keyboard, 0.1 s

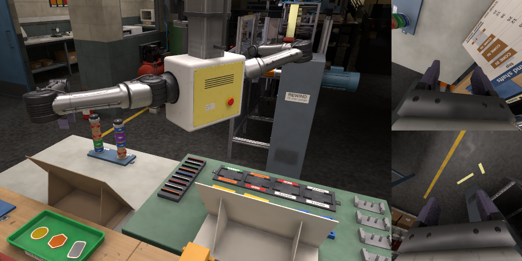R 361 451 1680, -8 100 -4, -41 0 91, 76. L -593 530 1145, 1 100 0, 1 0 -100, 66. Base. Camera 865, 1 44 90, 100 -2 0

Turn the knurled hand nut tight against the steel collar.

esc
